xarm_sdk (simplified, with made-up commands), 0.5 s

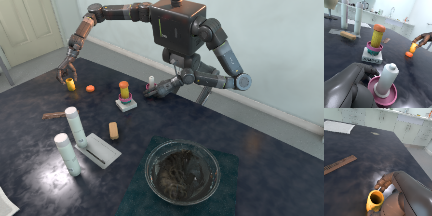R 620 -315 56, 15 40 -91, 94 -35 0, 47, tips 15 16 124, 24 78 125, 6 78 125, -10 40 66, -21 39 59. L 347 65 19, 2 -79 -61, -100 0 -3, 87, tips 15 4 124, 24 -97 126, 6 -97 125, -10 -40 66, -21 -39 59. Base. Camera 1103 758 765, -59 -48 -65, -64 77 1
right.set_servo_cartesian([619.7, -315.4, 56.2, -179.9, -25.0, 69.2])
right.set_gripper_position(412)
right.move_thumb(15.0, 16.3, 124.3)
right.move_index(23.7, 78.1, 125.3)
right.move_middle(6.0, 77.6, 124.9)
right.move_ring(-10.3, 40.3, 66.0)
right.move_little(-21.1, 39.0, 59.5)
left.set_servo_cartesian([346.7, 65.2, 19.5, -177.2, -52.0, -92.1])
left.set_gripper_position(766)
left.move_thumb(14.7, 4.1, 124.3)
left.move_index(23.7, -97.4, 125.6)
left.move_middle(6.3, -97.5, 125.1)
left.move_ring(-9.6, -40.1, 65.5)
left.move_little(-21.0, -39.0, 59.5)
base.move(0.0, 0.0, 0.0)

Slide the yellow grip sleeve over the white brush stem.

right.set_servo_cartesian([618.6, -315.7, 48.3, -180.0, -25.1, 69.2])
right.set_gripper_position(160)
right.move_thumb(16.2, 32.4, 122.1)
right.move_index(23.2, 67.5, 124.0)
right.move_middle(6.1, 68.4, 123.8)
right.move_ring(-9.8, 40.4, 63.4)
right.move_little(-20.6, 39.0, 56.9)
left.set_servo_cartesian([346.6, 65.2, 19.6, -177.1, -52.0, -92.2])
left.set_gripper_position(763)
left.move_thumb(14.8, 4.0, 124.3)
left.move_index(24.0, -97.9, 125.5)
left.move_middle(6.2, -97.3, 125.0)
left.move_ring(-9.7, -40.1, 65.7)
left.move_little(-20.8, -39.7, 58.6)
base.move(0.0, 0.1, 0.0)
